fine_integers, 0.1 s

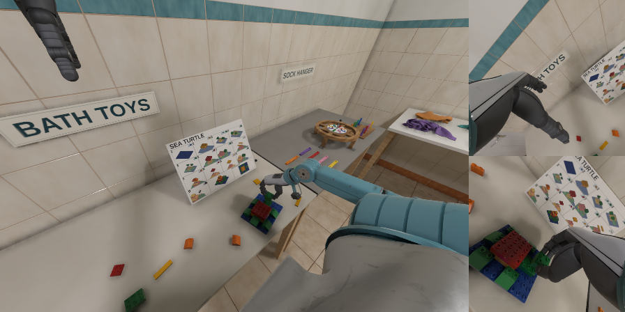R 350 -452 76, 0 0 -100, 97 24 0, 25, tips 16 27 124, 24 68 125, 6 68 124. L 472 -32 598, 0 0 -100, -100 0 0, 96, tips 15 12 123, 21 -106 124, 4 -106 125. Base. Camera 110 -55 635, 61 -50 -62, -63 -77 0
34972,-45173,7609,-19294,-24769,-9,2542,1567,2734,12358,2392,6782,12457,606,6770,12430,47189,-3207,59834,22207,-22214,14,9600,1519,1197,12310,2118,-10568,12423,409,-10622,12529,0,0,0

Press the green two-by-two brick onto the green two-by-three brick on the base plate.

35050,-45236,6609,-19293,-24772,-5,1043,1873,5842,11125,2215,5173,11964,549,5337,11846,47196,-3202,59832,22208,-22213,14,9600,1519,1197,12310,2118,-10568,12423,409,-10622,12529,1,2,0
